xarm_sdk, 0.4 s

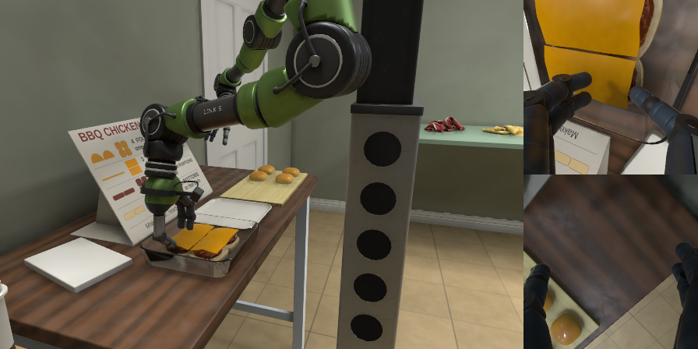R 514 -478 140, 19 32 -93, 78 -62 -6, 126, tips 0 -75 146, 12 74 147, -12 74 147. L 282 169 63, 0 -37 -93, 1 93 -37, 40, tips 0 29 145, 12 -28 146, -12 -28 147. Base. Camera -138 793 401, 33 -90 -27, -94 -34 0
right.set_servo_cartesian([514.1, -478.4, 140.0, -176.6, -21.2, 50.2])
right.set_gripper_position(850)
right.move_thumb(0.0, -74.9, 145.6)
right.move_index(11.5, 73.6, 146.7)
right.move_middle(-11.5, 73.6, 146.7)
left.set_servo_cartesian([282.3, 169.1, 63.0, -158.1, 0.2, 179.6])
left.set_gripper_position(268)
left.move_thumb(0.0, 29.1, 145.5)
left.move_index(11.5, -27.7, 146.4)
left.move_middle(-11.5, -27.7, 146.8)
base.move(0.0, 0.0, 0.0)

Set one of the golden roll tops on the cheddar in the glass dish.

right.set_servo_cartesian([514.2, -478.4, 139.9, -176.6, -21.3, 50.2])
left.set_servo_cartesian([283.3, 182.0, 100.8, -158.0, -0.1, 179.3])
left.set_gripper_position(269)
left.move_thumb(0.0, 29.0, 145.5)
left.move_index(11.5, -28.6, 146.3)
left.move_middle(-11.5, -28.9, 146.3)
base.move(0.1, 0.1, 0.0)
